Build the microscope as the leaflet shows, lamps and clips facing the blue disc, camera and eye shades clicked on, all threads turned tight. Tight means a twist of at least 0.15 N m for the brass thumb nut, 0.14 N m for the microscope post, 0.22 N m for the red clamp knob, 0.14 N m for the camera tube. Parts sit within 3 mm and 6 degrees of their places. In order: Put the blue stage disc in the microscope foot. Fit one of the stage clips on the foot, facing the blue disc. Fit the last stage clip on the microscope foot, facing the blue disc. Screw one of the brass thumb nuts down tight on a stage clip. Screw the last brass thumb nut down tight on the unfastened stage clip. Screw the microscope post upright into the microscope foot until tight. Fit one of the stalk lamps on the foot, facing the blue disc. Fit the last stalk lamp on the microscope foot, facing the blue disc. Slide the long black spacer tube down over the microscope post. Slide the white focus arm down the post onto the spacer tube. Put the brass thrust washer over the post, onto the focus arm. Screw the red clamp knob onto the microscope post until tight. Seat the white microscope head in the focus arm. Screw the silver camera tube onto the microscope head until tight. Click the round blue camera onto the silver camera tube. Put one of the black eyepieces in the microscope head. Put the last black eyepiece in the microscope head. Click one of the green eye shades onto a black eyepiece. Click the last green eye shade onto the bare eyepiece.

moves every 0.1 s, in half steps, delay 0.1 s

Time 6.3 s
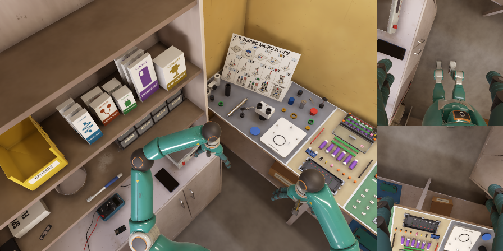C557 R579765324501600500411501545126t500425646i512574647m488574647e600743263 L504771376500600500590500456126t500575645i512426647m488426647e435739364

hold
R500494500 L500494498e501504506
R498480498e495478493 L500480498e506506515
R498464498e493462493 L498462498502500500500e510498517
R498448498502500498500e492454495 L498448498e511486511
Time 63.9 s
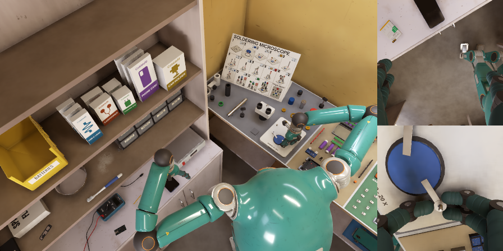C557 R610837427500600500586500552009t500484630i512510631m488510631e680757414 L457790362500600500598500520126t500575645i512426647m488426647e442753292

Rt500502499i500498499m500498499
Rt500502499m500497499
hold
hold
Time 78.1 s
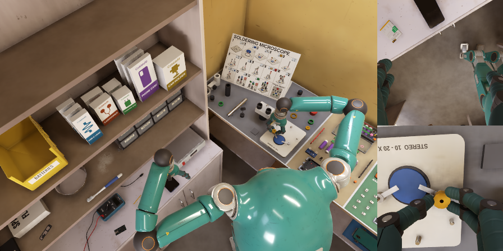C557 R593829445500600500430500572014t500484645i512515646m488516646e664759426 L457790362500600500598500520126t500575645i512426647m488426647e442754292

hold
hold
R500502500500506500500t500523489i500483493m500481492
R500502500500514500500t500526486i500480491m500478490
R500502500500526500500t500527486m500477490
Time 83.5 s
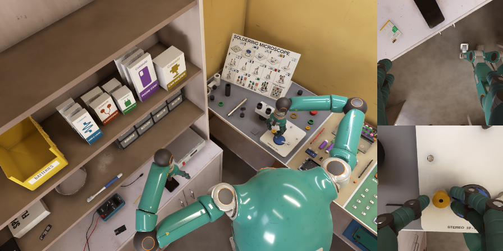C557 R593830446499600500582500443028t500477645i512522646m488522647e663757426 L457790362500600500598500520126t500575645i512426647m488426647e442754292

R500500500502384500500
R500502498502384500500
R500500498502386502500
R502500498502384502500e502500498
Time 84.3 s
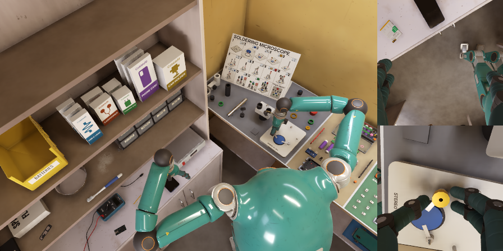C557 R593829445500600500541500591028t500477645i512522646m488522647e663759426 L457790362500600500598500520126t500575645i512426647m488426647e442753292

R502500500502382502500
R502500500502384500500
R502500500502384500500e500500500
R500500500502386502500
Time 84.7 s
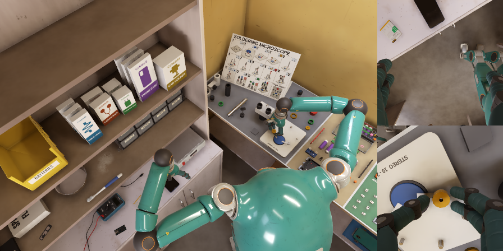C557 R593829445500600500457500590028t500477645i512522646m488522647e664760425 L457790362500600500598500520126t500575645i512426647m488426647e442753292

R500500502502392502500
R500502500502432500500
R500500500500474500500
hold
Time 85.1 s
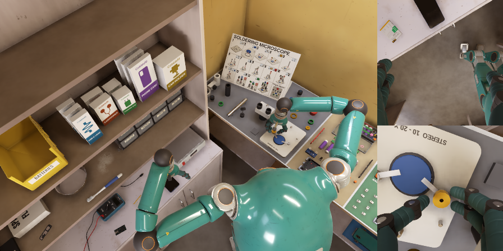C557 R593830446499600500408499540028t500477645i512522646m488522647e664760425 L457790362500600500598500520126t500575645i512426647m488426647e442754292

hold
R500500502500502498500t500503500i500496500m500496500
R498500502500504498500t500504500m500495500
R498500500500508500500i500496500m500495500
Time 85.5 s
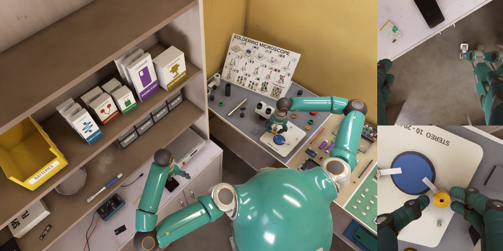C557 R593830446500600500408500538027t500477645i512521646m488522647e664760425 L457790362500600500598500520126t500575645i512426647m488426647e442754292

R500500500500514500500t500504500i500496500m500495500
R502500500500524500500t500504500i500496500m500495500
R500500500500538500500t500499500i500499500m500495500e498492500
R500500500500570498500t500504499i500497499m500496499
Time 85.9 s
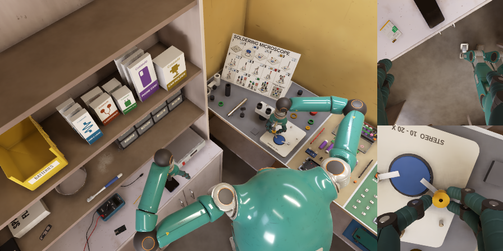C557 R593830446500600500412500548018t500481645i512517647m488516647e664760426 L457790362500600500598500520126t500575645i512426647m488426647e442754292

R500500500498600498500t500515494i500489496m500489495
R500502498498614500500t500521491i500485494m500485493
R498500498500616500500e498494500
R498500500500616500500t500521490i500484493m500485493
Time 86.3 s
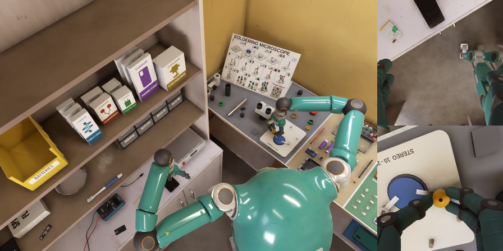C557 R593830446500600500461500592015t500483645i512515646m488514646e664760426 L457790362500600500598500520126t500575645i512426647m488426647e442754292

R498500500498616500500t500519491i500485494m500486494
R498500502498616500500
R498500502498616498500t500518492i500486495m500487495e496492502
R498500502498618498500t500519491
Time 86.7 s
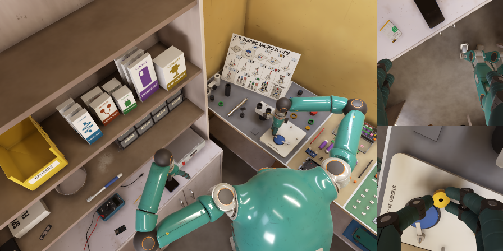C557 R593830445500600500544500590014t500483645i512515646m488514646e663759426 L457790362500600500598500520126t500575645i512426647m488426647e442753292

R498500502500618498500t500522489i500484493m500484493
R500500504500616500500t500524488i500481492m500482492
R500500504500618500500t500525487i500480491m500481491e498494500
R500500504498618500500
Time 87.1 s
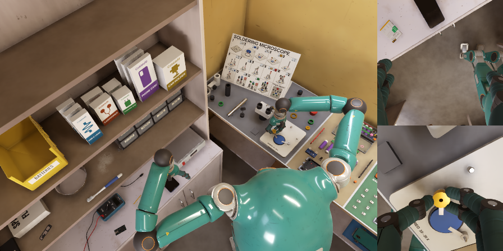C557 R593830445500600500597500524014t500483644i512515646m488514646e663758426 L457790362500600500598500520126t500575645i512426647m488426647e442753292

R502500504498616498500
R502500504498616498500
R502498502500618500500e500492498
R504498502500618500500
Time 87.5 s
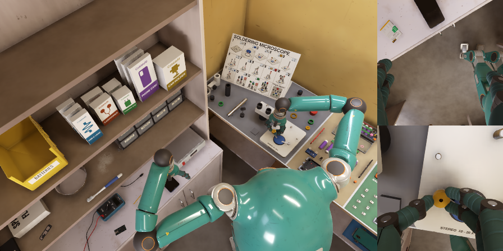C557 R592830446501600500581499441014t500484644i512515646m488514646e662758426 L457790362500600500598500520126t500575645i512426647m488426647e442753292

R504500502498616498500
R504500502498618498500e498492500
R504500500500618498500
R504500500500616500500
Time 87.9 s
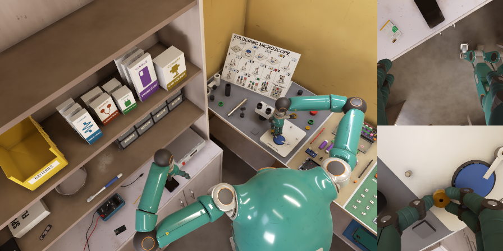C557 R593830446500600500506500400013t500484644i512515646m488514646e662756426 L457790362500600500598500520126t500575645i512426647m488426647e442753292

R504498500498616500500
R502498498498616500500e498494500
R502500498498616498500
R502498498498618498500
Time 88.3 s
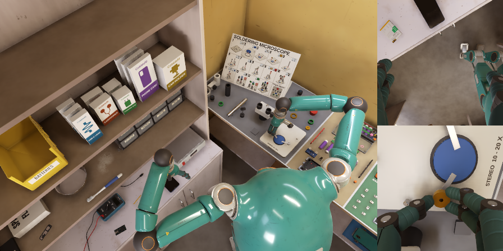C557 R593830446500600500428500430013t500484644i512515646m488513646e662755426 L457790362500600500598500520126t500575645i512426647m488426647e442753292

R502498498498610500500t500522490i500482493m500483493
R500500498500568500500t500524487i500480491m500481491e500492498
R500500498500524500500t500522489i500482492m500483492
Rt500517493i500486495m500487495
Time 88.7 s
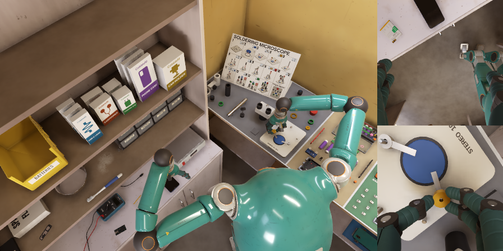C557 R593830446500600500400500496014t500484644i512515646m488514646e662754425 L457790362500600500598500520126t500575645i512426647m488426647e442753292

hold
Rt500513495i500489496m500490496
R500500500500498500500t500505499i500496499m500496499
R500500500500496500500t500499500i500501500m500501500
R500500500500492500500t500498500i500502500m500502500
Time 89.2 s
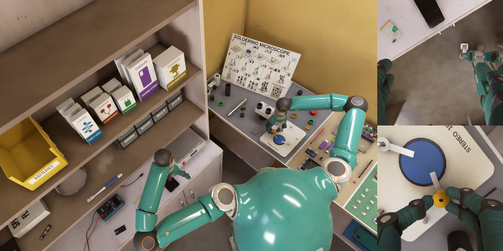C557 R593830446500600500400500497015t500483645i512516646m488514646e662754425 L457790362500600500598500520126t500575645i512426647m488426647e442753292

R500500500500486500500t500497499i500503499m500503499
R500500500500476500500i500503499m500503499
R500500500502462500500i500503500
R500500500502432500500m500504500
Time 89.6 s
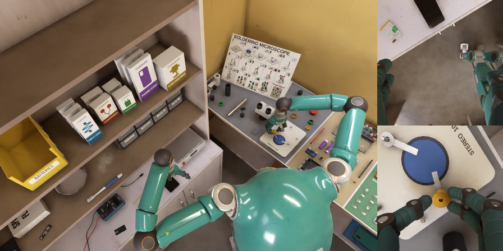C557 R593830446500600500401500486021t500480644i512519646m488517646e662754425 L457790362500600500598500520126t500575645i512426647m488426647e442753292

R500500500500402500500t500499501i500502501m500503501
R500500502500386500500t500498501m500503501e502500500
R500498502502384502500
R498498500502384502500i500501500
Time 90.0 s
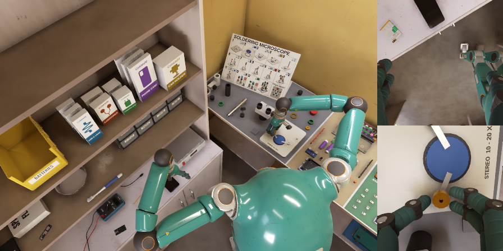C557 R593830446500600500430500428026t500478645i512521646m488521646e662755426 L457790362500600500598500520126t500575645i512426647m488426647e442753292

R498500500502384500500
R498500500502384500500i500501500e498502502
R500500500500384500500
R500500500500384500500
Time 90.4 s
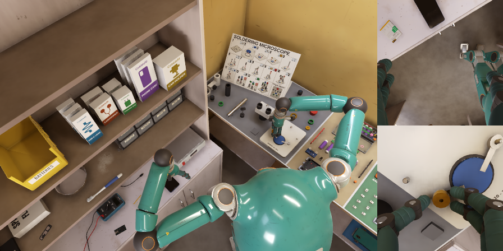C557 R593830446500600500510500400027t500477645i512522646m488522646e662756426 L457790362500600500598500520126t500575645i512426647m488426647e442754292

R498498500502384502500e498500500
R500500498502382502500t500499500
R500500498502382500500
R500502498500384500500
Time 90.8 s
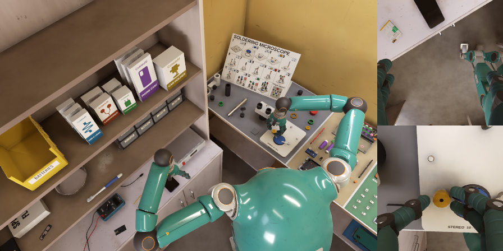C557 R593829446500600500583500444027t500477645i512522646m488522646e663757426 L457790362500600500598500520126t500575645i512426647m488426647e442753292

R498498500500384502500e500500500
R500500500502384502500
R500500500502384500500
R502500498502382500500
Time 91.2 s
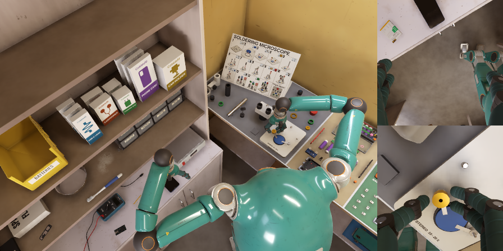C557 R593829446500600500597500526028t500477645i512522646m488522646e663758426 L457790362500600500598500520126t500575645i512426647m488426647e442753292

R502500500500382502500e504500498
R502500500500384502500
R500500500502386500500
R500500498502384500500
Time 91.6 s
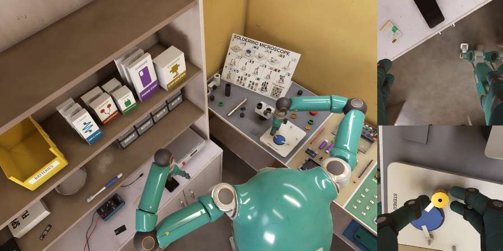C557 R593830446500600500542500591028t500477645i512522646m488522646e663758426 L457790362500600500598500520126t500575645i512426647m488426647e442753292

R500500500502384502500e500500500
R502500500500382502500
R502500500502384500500
R500500502502384500500
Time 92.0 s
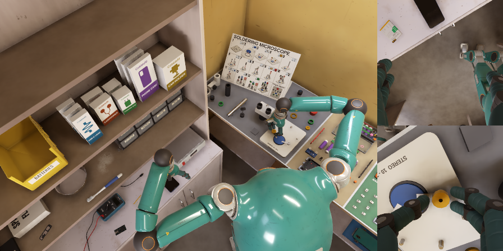C557 R593830446500600500457500590028t500477645i512522646m488522646e664759426 L457790362500600500598500520126t500575645i512426647m488426647e442754292

R500500502500392500500e500500500
R500500500500432500500
R500500500500476500500
hold
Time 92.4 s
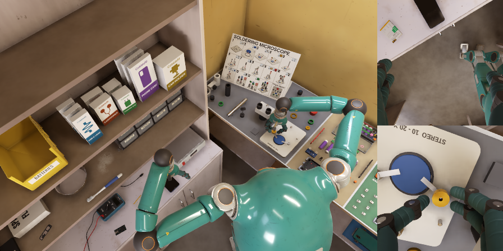C557 R593829446500600500409500541028t500477645i512522646m488522646e663760426 L457790362500600500598500520126t500575645i512426647m488426647e442753292

hold
R500500500500502502500t500503500i500496500m500496500
R500500498500504502500t500504500i500495500m500495500
R500500498500510500500t500504500
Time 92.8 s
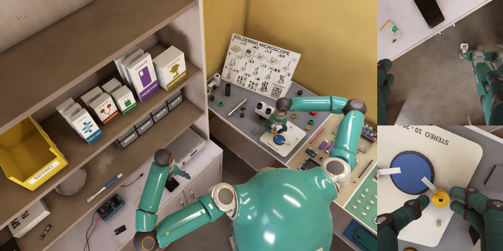C557 R593830446500600500408500539027t500477645i512521646m488521646e664760426 L457790362500600500598500520126t500575645i512426647m488426647e442753292

R500500500500514500500t500504500i500495500m500495500
R500500502500524500500t500504500i500495500m500495500
R500500500500538500500t500499500i500495500m500500499
R500500500500568500500t500505498i500496498m500496498
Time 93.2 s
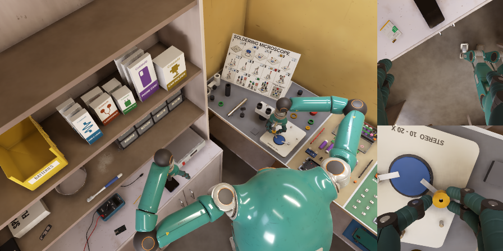C557 R593830446500600500413500549018t500481645i512516647m488517647e664760426 L457790362500600500598500520126t500575645i512426647m488426647e442753292

R500500500498600500500t500516493i500489495m500488495e498494500
R500500500498614500500t500525488i500484492m500481492
R500500500498616498500t500519492i500487495m500485495
R500500500498616498500t500520491i500486494m500485494
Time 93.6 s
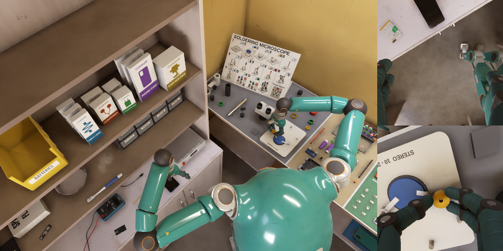C557 R593830445499600500461500592015t500483645i512514646m488515646e664759425 L457790362500600500598500520126t500575645i512426647m488426647e442753292

R500500502498616500500t500522489i500484493m500482493e498492500
R500500502498618500500t500525487i500482492m500480491
R502498500498618498500t500526487i500482492m500479491
R502500500498616498500
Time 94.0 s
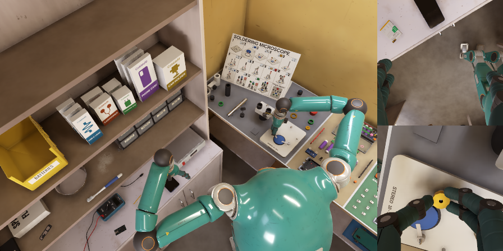C557 R592830446499600500545500589014t500483644i512513645m488515646e663759426 L457790362500600500598500520126t500575645i512426647m488426647e442753292

R502500500498616500500e498496500
R502498500498616500500
R502498500498618500500
R502500500498618500500e496490500
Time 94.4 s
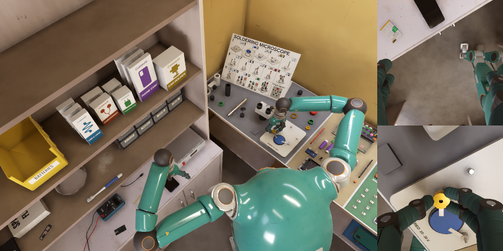C557 R592830446500600500597500523014t500483645i512513645m488515646e663758426 L457790362500600500598500520126t500575645i512426647m488426647e442753292

R502500500498618500500
R500498500498616498500
R500500500498616498500
R500500498498616500500
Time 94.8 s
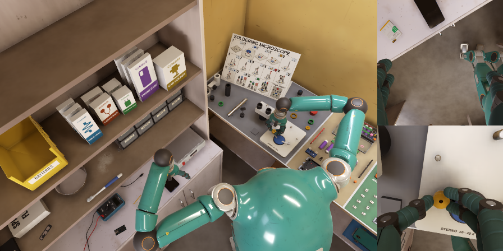C557 R593830446500600500580500440014t500483644i512513645m488515646e663757426 L457790362500600500598500520126t500575645i512426647m488426647e442753292

R500498498498616500500t500521490i500487494m500483493
R500498500498616500500t500518492i500489496m500486495e502492498
R500500500498616500500t500521490i500487495m500483493
R500500498498616500500t500518492i500488496m500485494
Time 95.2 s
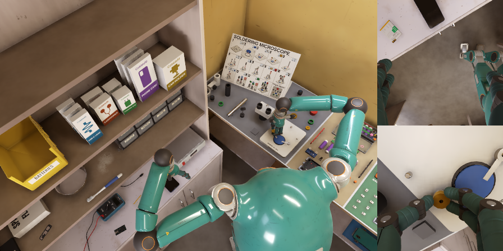C557 R593830446500600500507500400014t500483644i512514646m488515646e663756426 L457790362500600500598500520126t500575645i512426647m488426647e442753292

R500500500498616500500i500488495e498494500
R500500500498618498500
R500500500498616498500t500521490i500486494m500483493
R500500500498616500500t500523489i500484493m500480492
